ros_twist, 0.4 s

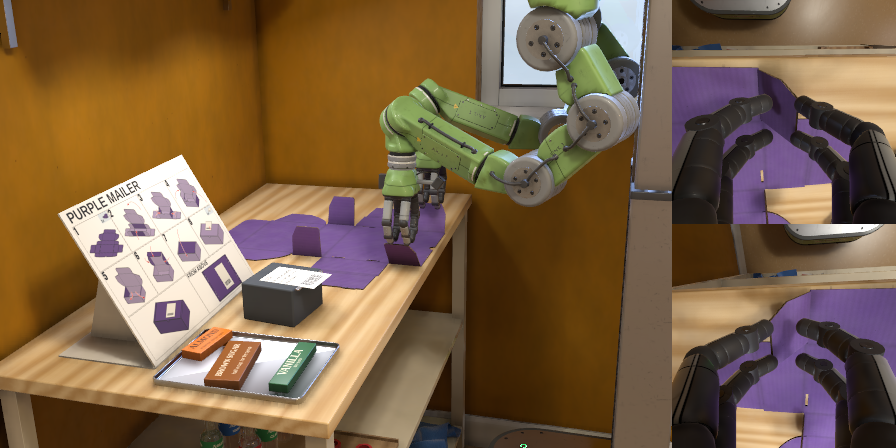R 387 -163 73, -1 -9 -100, 3 100 -9, 19, tips 19 -16 146, 18 19 146, -18 19 147, -18 -14 145. L 390 121 73, 1 9 -100, 2 100 9, 18, tips 18 16 145, 18 -18 147, -18 -18 147, -18 14 145. Base. Camera -41 1767 656, 31 -90 -31, -95 -32 -4

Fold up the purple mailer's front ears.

right_twist: {linear: {x: -0.002, y: -0.088, z: -0.055}, angular: {x: 0.78, y: -0.03, z: 0.01}}
right_gripper: {position: 0.029}
right_thumb: {thumb_x: 0.000, thumb_y: -0.002, thumb_z: 0.001}
right_index: {index_x: 0.000, index_y: 0.000, index_z: 0.000}
right_middle: {middle_x: 0.000, middle_y: 0.000, middle_z: 0.000}
right_ring: {ring_x: 0.000, ring_y: -0.032, ring_z: 0.009}
left_twist: {linear: {x: 0.004, y: 0.089, z: -0.053}, angular: {x: -0.77, y: 0.02, z: 0.01}}
left_gripper: {position: 0.028}
left_thumb: {thumb_x: 0.000, thumb_y: 0.004, thumb_z: 0.001}
left_index: {index_x: 0.000, index_y: 0.000, index_z: 0.000}
left_middle: {middle_x: 0.000, middle_y: 0.000, middle_z: 0.000}
left_ring: {ring_x: 0.000, ring_y: 0.028, ring_z: 0.010}
cmd_vel: {linear: {x: 0.000, y: 0.000}, angular: {z: 0.000}}
